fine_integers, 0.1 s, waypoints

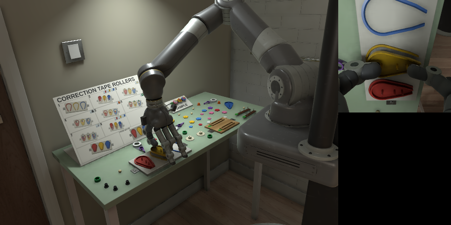R 465 176 41, -5 0 -100, -99 13 5, 38, tips 0 -32 158, 30 101 174, 0 29 160, -30 101 173. Base. Camera -177 801 569, 63 -67 -39, -75 -66 -7
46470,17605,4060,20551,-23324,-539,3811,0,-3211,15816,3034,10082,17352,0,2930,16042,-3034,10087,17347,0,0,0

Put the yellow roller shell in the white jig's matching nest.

46503,17526,3300,20251,-23211,-151,2305,0,-2948,15714,3034,10043,17373,0,2394,15848,-3034,10048,17368,-57,0,-2
